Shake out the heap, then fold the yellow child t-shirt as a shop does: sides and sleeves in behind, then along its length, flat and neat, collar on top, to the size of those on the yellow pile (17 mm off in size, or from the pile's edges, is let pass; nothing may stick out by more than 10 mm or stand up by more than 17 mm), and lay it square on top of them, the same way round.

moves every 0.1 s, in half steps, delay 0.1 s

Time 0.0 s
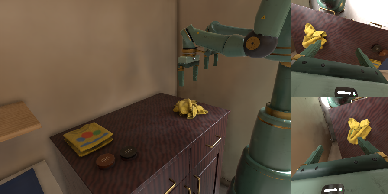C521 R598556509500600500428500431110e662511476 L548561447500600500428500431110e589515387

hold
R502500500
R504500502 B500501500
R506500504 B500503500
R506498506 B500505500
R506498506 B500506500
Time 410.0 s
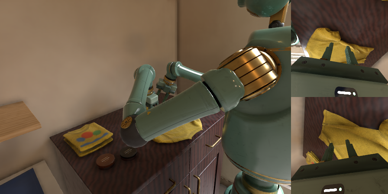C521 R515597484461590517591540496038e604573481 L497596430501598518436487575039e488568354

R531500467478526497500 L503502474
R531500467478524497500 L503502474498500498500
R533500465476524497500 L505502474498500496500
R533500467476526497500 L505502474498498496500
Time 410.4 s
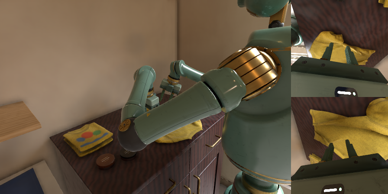C521 R521598477465593509589536473038e606576481 L497596425502598517435488575039e488567349

R531498467478526497500 L503502474498498498500
R531498465478526497500 L503502474498498498500
R531498465476524497500 L505502474
R531500467476524497500e518512502 L505502474498498498500
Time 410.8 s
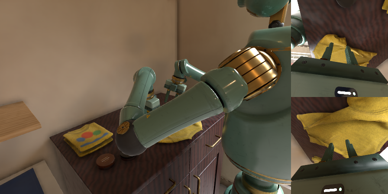C521 R528598470467595500583528452038e610577482 L498597420504599516434490574039e487566343

R531498467476524497500 L503502474
R529498467478526497500 L503502474498498498500
R523498473482520498500 L504500480498500498500
R512500486490510498500
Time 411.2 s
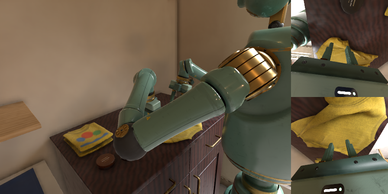C521 R534597464468594490573518434038e614579483 L499597415505599515433492573039e487566338

L502500498
hold
hold
R524498511500500498500 L508518504504498494489e514526496
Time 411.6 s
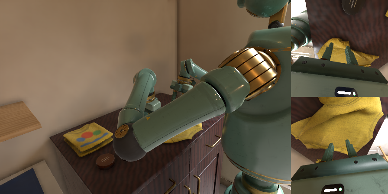C521 R535598463469594488571515431038e615579483 L499598414505599515433492574039e487565337

R549498525500502496500 L516538510508498486500
R559500533498504496500 L520548512510498484500
R559500533498504496500e554496521 L520546512512498484500
R559500533498504494500e554494519 L520548510512496484500
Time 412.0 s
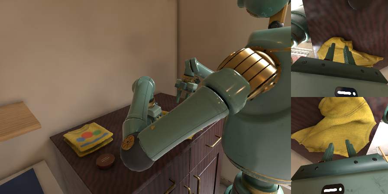C521 R544597468470595488570513430038e622578487 L502605416514597520431495573028e491572336

R555500529e548490517 L518546510510496486500
R534500519500502496500e530492511 L512538508506498492500
L508532506
L504530504502500500500
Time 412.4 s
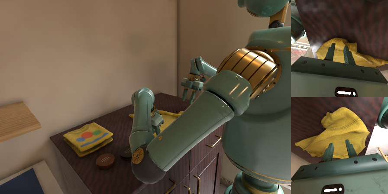C521 R553597473473595488569511429038e632577490 L505614418522594526430497571028e497579333

L504530502
L504528502
L504526502500500500500
L502516502
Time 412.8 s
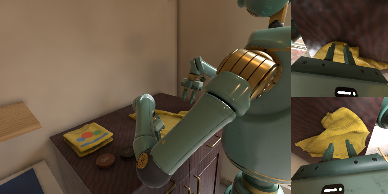C521 R553597473473596488569511429038e632577491 L506621419522594526430497571028e500583333

hold
hold
hold
L502500500500500500497
hold
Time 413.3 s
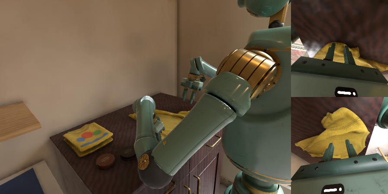C521 R553597473473596488569511429038e632577491 L506622419522594526430497571027e501584333

L500498500500500500497
L500498498
L500500498500500500497
hold
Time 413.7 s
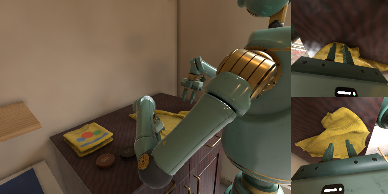C521 R553597473473596488569511429038e632577491 L506622419522594526430497571018e501584333

L500498500500500500497
hold
L500498500500500500497
hold
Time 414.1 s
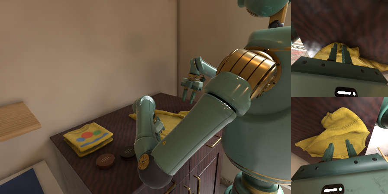C521 R553597473473596488569511429038e632577491 L506622419522594526430497571013e501584333

L500500500500500500497
hold
L502500500500500500497
hold
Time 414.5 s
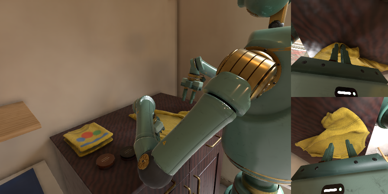C521 R553597473473596488569511429038e632577491 L506622419522594526430497571004e501584333

L502500500500500500497
hold
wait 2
L502488500
L502478500498500502500e494496506
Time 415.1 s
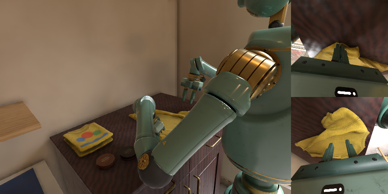C521 R553597473473596488569511429038e632577491 L506622419522594526430497571003e501584333

L502472502
L506472506498500502500
L510470510496500504500
L516468516494500506500
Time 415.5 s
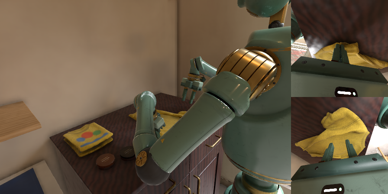C521 R553597473473596488569511429038e632577491 L507617419521594525430497571003e499582335

L522466519494500506500
L523468521494500506500
L525474523492502506500
L527482525492502508500
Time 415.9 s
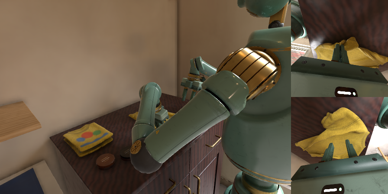C521 R553597473473596488569511429038e632577491 L511610423517596521430496571003e495579342

L529488527492500508500
L529488525492500508500
L518492516
hold
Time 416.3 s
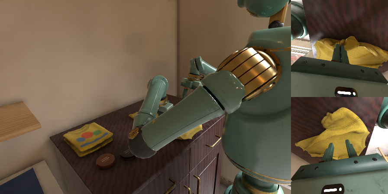C521 R553597473473596488569511429038e632577491 L516607429511598515430497572003e493576353

hold
L500498498
hold
hold
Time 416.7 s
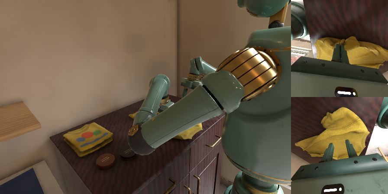C521 R553597473473596488569511429038e632577491 L517607429510598515430497572003e493575354

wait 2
L502500502500500502500
L512504512496500504500e507504522
L525508521494500506500e511504542
L529512525492500508500e511500550
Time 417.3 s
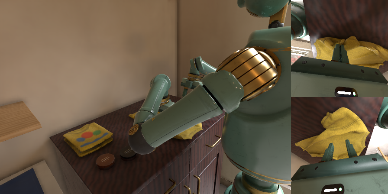C521 R553597473473596488569511429038e632577491 L518607430509599514430496572003e494576356

L529512525492500510500e513498550
L525514523492500508500
L522518519494500508500
L520522518494500506500
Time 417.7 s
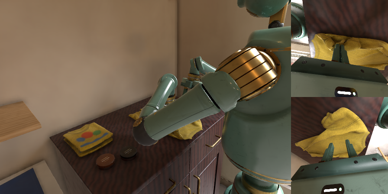C521 R553597473473596488569511429038e632577491 L523610436503600508431497572003e496575366

L518522516494500506500
L516520514496500504500
L514518512498500504500
L512520508498500502500
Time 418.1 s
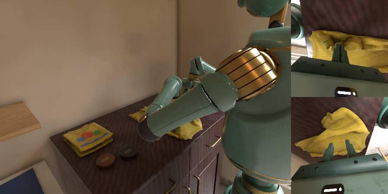C521 R553597473473596488569511429038e632577491 L527615439499600504431497572003e500577372

L510518508
L506512506
hold
hold
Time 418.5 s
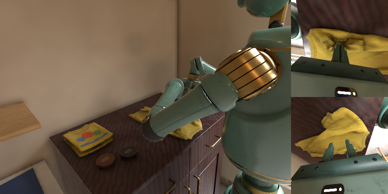C521 R553597473473596488569511429038e632577491 L529619441498600502431497572003e502578374

hold
L500502500500500500540
L500506500500500500540
L500506500500500500539
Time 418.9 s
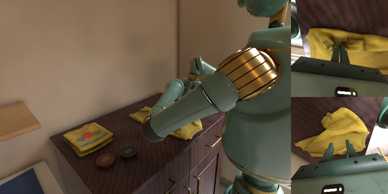C521 R553597473473596488569511429038e632577491 L529619441498600503431497572019e502579374

L500500498
L500488496502500498500
L498478496504500496500
L498472496506500496500e490494492
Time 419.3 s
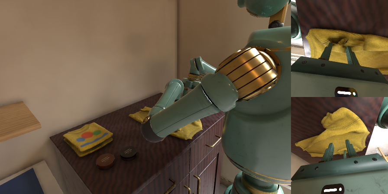C521 R553597473473596488569511429038e632577491 L529619441498600503431497572044e502579374

R498500496 L494470496506500496500e490494490
R484502484498502500500 L482464490508504492500e481492478
R467504473494504500500 L466456487512506490500e475488465
R457506465494504498500 L458452483514506490500e473488457
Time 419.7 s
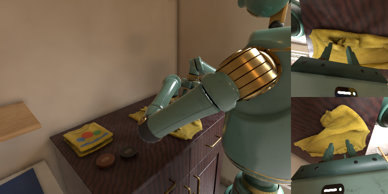C521 R551598471473595487569510428038e630577490 L526611439504600509432496573044e499577371

R457506463494504498500 L458452481514508490500e475488457
R459508463494506500500 L460452481514508490500e477488457
R461506467494506500500 L462456485512508490500e481488460
R475504479 L476472491508504494500
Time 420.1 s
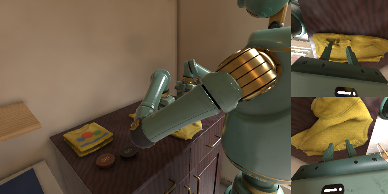C521 R542600464473595484566506425038e621579486 L517601436512598519435493576044e494575361

R490500490 L492490496
hold
hold
R482508482500498496495 L489502478500500502480
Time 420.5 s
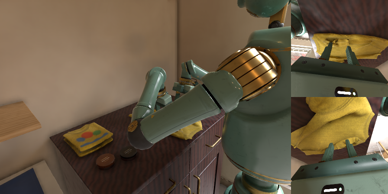C521 R539600462473595483565505425038e618579485 L515599435514597521436493577044e493574358

R461516463502496492500 L479502456
R449518451504496490500 L475504447502500502500
R449516451504496490500e435494463 L477504449
R453518453504496490500e437494457 L479504450502498502500
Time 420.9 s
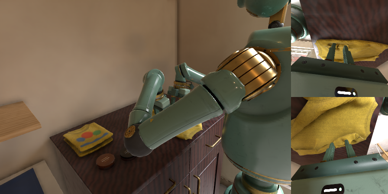C521 R531603454480597484567502426033e609578481 L511600427512597522436491576024e491573350

R455520455502496492500e443494455 L483504452504498502500
R459526461502496496500e459502459 L501508464506494498500
R467534467e473512461 L523514477510490494500
R473540473500500500500 L538516487512488492500e529532461
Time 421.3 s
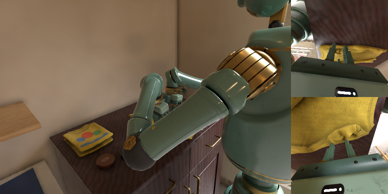C521 R522608446485598485570500428033e598577472 L510601418512596526434489574024e492574338

R475540475 L538516487512488492500e531532463
R484532482 L524510491508492494500
R494522492
R498516500
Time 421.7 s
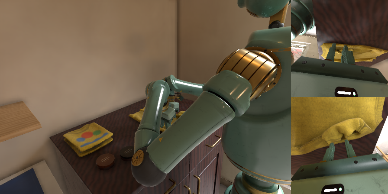C521 R518616441486598485570499428033e594580465 L516604416515593534428487568024e497579331

R500516502 L502498500500500500500
R500510500
hold
R502500500 L500500500
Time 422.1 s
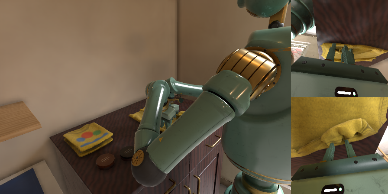C521 R518619441485598485570499428033e595581464 L516604416515593534428487568024e497579331

hold
R502500500500500500497
hold
R500498500500500500497
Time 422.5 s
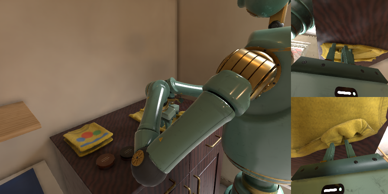C521 R518619441485598485570500428030e595581464 L516604416515593534428487568024e497579331

R500498500500500500497
R500498500500500500497
R500500498500500500497
R500500498500500500497
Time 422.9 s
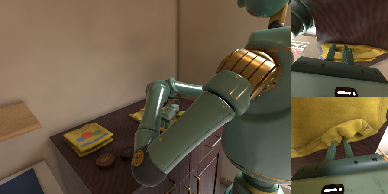C521 R518619441485598485570499428024e595581464 L516604416515593534428487568024e497579331

R502500500500500500497
R502498500500500500497
R502498500500500500497
R500498500500500500497
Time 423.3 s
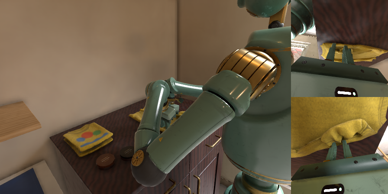C521 R518619441485598485569499428018e595581464 L516604416515593534428487568024e497579331

R500500500500500500497
R500500500500500500497
R500500500500500500497
R500498500500500500497
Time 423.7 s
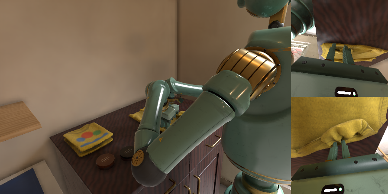C521 R518619441485598485570499428012e595581464 L516604416515593534428487568024e497579331

R500498500500500502497
hold
R502500500500500500497
hold
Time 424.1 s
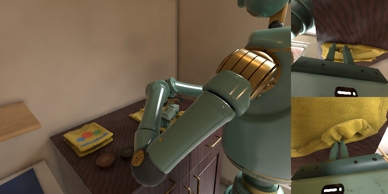C521 R518618441485598485570500428002e595581464 L516604416515593534428487568024e497579331

R500500498500500500497
hold
hold
R502498500500500500506
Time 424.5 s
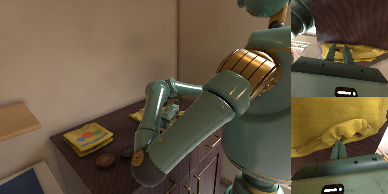C521 R518619441485598485570500428002e595581464 L516604416515593534428487568024e497579331

hold
hold
hold
R500500500
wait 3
R504490502498500502490
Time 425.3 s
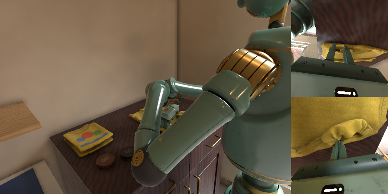C521 R518619441485598485570500428002e595581464 L516604416515593534428487568024e497579331

R506480504496500504500
R506474506496500504500
R506474506496500506500
R514476514492500508500
